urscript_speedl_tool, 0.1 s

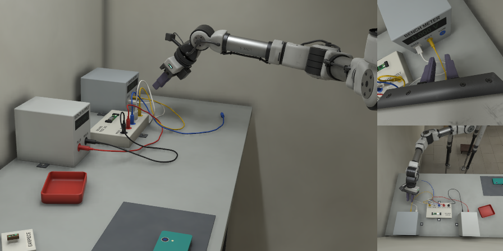R -69 426 1536, -57 76 30, 45 -2 89, 22. Camera 524, 2 34 94, 100 -6 0

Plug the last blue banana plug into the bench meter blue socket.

speedl(in_tool([-0.148, 0.085, -0.143, -0.64, -0.04, 0.75]), a=5)
rq_move(185)
